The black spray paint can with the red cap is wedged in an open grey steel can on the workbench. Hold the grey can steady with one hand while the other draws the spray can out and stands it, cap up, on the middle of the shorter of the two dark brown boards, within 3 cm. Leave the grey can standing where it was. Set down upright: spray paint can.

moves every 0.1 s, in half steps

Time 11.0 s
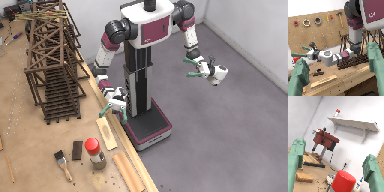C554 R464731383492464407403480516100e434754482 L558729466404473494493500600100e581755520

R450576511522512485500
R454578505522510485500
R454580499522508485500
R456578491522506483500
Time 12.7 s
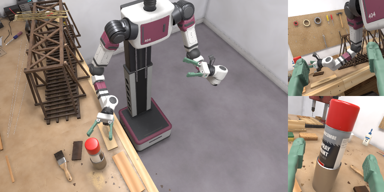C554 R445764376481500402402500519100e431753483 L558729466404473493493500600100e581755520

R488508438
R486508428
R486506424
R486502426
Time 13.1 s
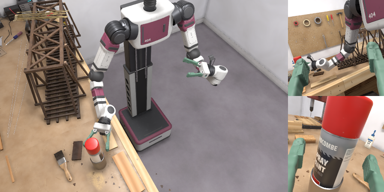C554 R441765360481500402402500519100e432750469 L558729466404473493493500600100e581755520

R488500430
R490500442
R491500454500500500460
R495502468500500500460
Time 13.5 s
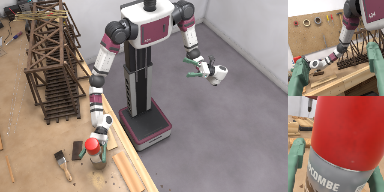C554 R439765347481499402402500519100e436746455 L558729466404473493493500600100e581755520

R496500482502500500460
R498500492
R500500498500500500460
R500500502500500500460
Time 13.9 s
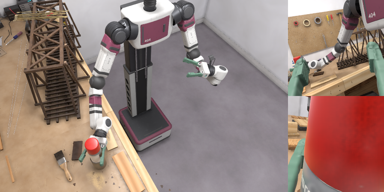C554 R438766344481500402402500519083e437745453 L558729466404473493493500600100e581755520

R500500502500500498460
R500500500500500500460
R500500500500500500460
R500500500500500500460
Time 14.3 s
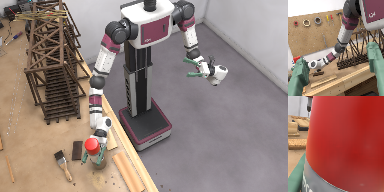C554 R439766344481500402402500519051e437745453 L558729466404473493493500600100e581755520

R500500500500500500490
R498500500500500500490
R498500500500500500490
R498500500500500500490
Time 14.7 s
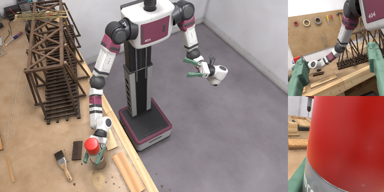C554 R439766344481500402402500519039e437745453 L558729466404473493493500600100e581755520

R500500500500500500490
R500500500500500500490
R500498500500498500490
R500494500
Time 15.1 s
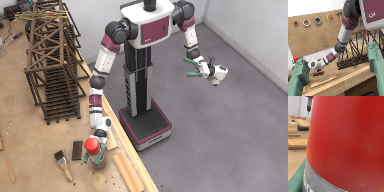C554 R439766344481500402402500519038e436745453 L558729466404473494493500600100e581755520

R504484502
R510470504500498500500
R518454508500494498500
R530438515500490500500
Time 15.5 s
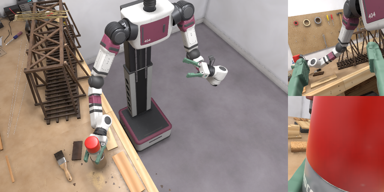C554 R440760345484500401401500516038e434745455 L558729466404473493493500600100e581755520

R541430521500486500500
R553428523498482500500
R561430526498478500500
R567432528500476500500
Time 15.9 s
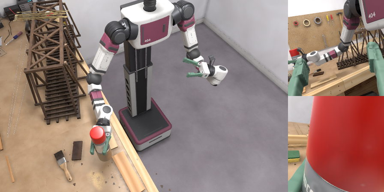C554 R451745350497500400400501503038e431746460 L558729466404473494493500600100e581755520

R569436528500476502500
R573438530498474502500
R575440532498472500500
R575442532500472500500
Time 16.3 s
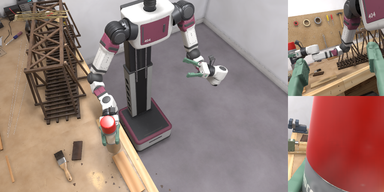C554 R467732356517500402402500483038e432748462 L558729466404473494493500600100e581755520

R575442532500472500500
R575444532500472500500
R575444534500472502500 L500496498
R575444536502470502500 L500490490498500498500
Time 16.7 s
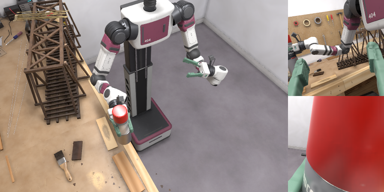C554 R482722361535499406406501465038e437749460 L558729466404473493493500600100e581755519

R575444536502468502500 L503482478496498494500
R573444536500468502500 L505472460496496490500
R571444536500470502500 L508462442498494486500
R571442536500470502500 L514452428498494484500
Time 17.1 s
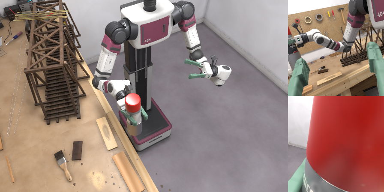C554 R500708370558499418418500442038e440747454 L559722457402480492491503600100e585750511

R569442538502470500500 L518448418500492482500
R567442542502470500500 L516444416502490482500
R565442544500468502500 L510440418502490484500
R563440546500468502500 L502438422504492486500
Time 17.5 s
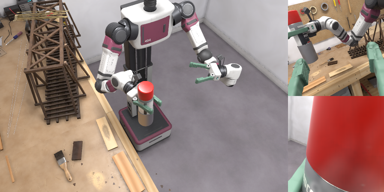C554 R516696379575499434434500425038e446743444 L562710438401493487486504599100e593736495

R561440548500470502500 L494440430506494490500
R559440550500470500500 L486448442506496494500
R557442554502468500500 L485460458504498496500
R556442558502468502500 L489472474
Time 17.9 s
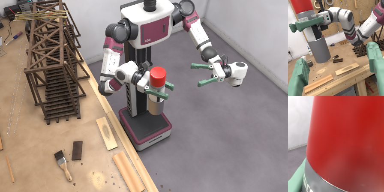C554 R530684390588499453453500412038e453736435 L560699424401499485485500599100e593722484

R556444560500470502500 L492484488500500498500
R556448564500470500500 L496492498
R554452567500468500500
R554456569500468502500
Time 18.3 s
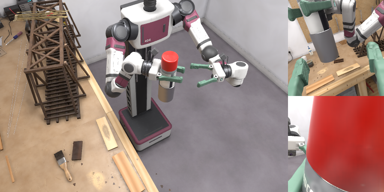C554 R542673404597499476476499403038e464729428 L559697422401500485485500599100e592719482

R550462565502472502500
R544470559502476502500 L500500502
R535478549500480502500
R523484535500486502500
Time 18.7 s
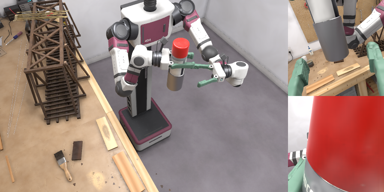C554 R553667417600500495495499400038e477725426 L559697422401500485485500599100e592719482

R512490518502492500500
R502496508
R498498502
hold
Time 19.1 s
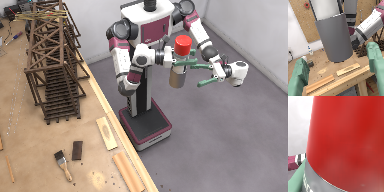C554 R554666419600499499499500400038e480725426 L559697422401500485485500599100e592719482

R500496502500500504500
hold
hold
hold
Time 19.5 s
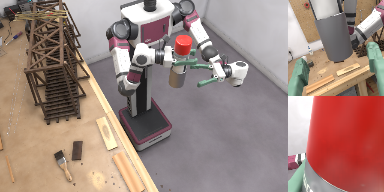C554 R555665419600500499499500400038e480724426 L559697422401500485485500599100e592719482

R498498502
L498498504
hold
hold
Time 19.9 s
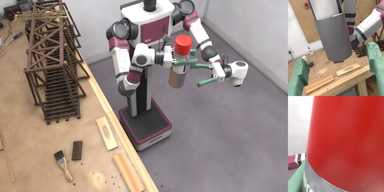C554 R554666419600500499499500400038e480724426 L559697422401500485485500599100e592720482

L490498502
L474498499
L454498495
L436500490
